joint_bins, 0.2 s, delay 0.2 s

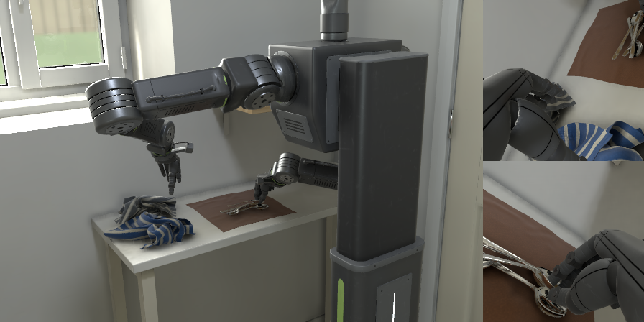R joints -8 8 -47 111 -45 -67 66, 395 -11 840, 31 6 -95, 93 -20 29, 0, tips 12 32 104, 21 43 106, 6 44 105, -8 36 47, -18 35 43. L joints 45 89 -74 130 58 -33 18, 382 281 951, 0 0 -100, -82 57 0, 81, tips 13 10 103, 18 -89 104, 3 -90 105, -11 -90 102, -24 -88 86. Torso joints 801. Base. Camera -877 833 1420, 82 -50 -29, -53 -85 -3

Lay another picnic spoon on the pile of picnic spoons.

128 128 128 126 127 130 130 0 128 128 128 128 128 128 128 128 128 128 128 128 128 128 128 128 128 128 128 128 128 128 255 128 128 128 128 128 128 128 128 128 128 128 128 128 128 128 128 128 128 128
